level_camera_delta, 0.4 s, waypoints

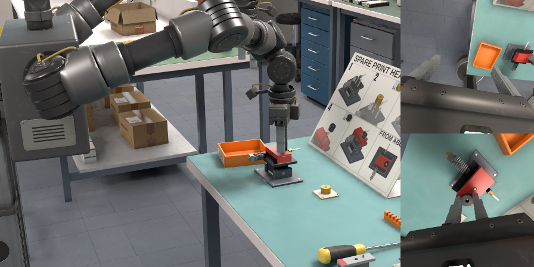R 184 614 1619, 0 100 0, 30 0 95, 24. L 117 452 1907, 0 100 0, 21 0 -98, 110. Camera 712, -2 33 94, 100 5 0

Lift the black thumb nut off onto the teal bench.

R499498500500388500476 L500500500
